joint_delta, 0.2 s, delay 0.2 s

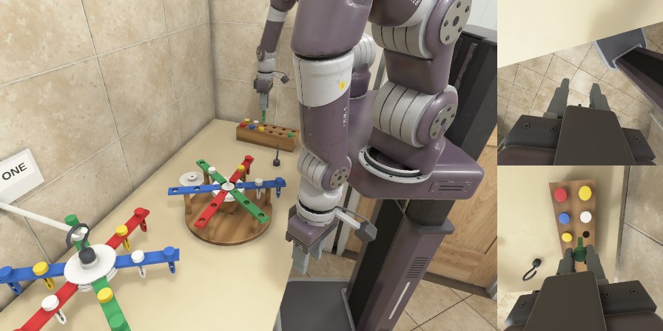R joints 58 46 14 97 -1 23 -40, 276 -533 966, 0 0 -100, -28 -96 1, 23. L joints 30 22 30 139 0 -11 -75, 220 281 986, -1 0 -100, -71 -70 1, 38. Torso joints 843. Base. Camera 338 657 1465, 0 -83 -56, -100 -1 1

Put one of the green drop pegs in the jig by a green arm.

R349423525583505472712477 L501500500500498500501500 B500500500
